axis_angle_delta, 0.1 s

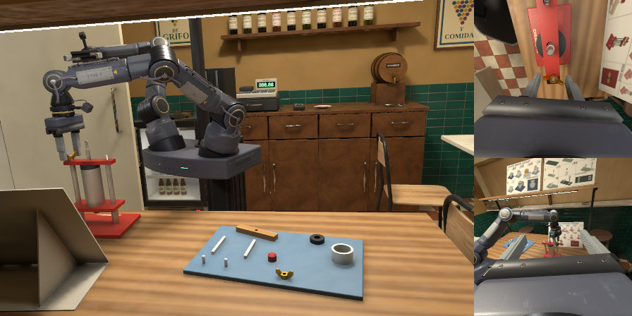R 272 -356 559, 70 71 -7, 71 -71 -3, 110. L 560 -61 250, 1 0 -100, 96 27 1, 50. Base. Camera 1171 990 491, -80 -55 -25, -55 83 -5

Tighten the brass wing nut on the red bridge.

right position: 0.0 0.0 0.0; rotation: -0.71 -0.70 0.08 0.1
left position: 0.0 0.1 0.0; rotation: -0.01 -0.01 1.00 28.0
base: 0.0 0.0 0.0
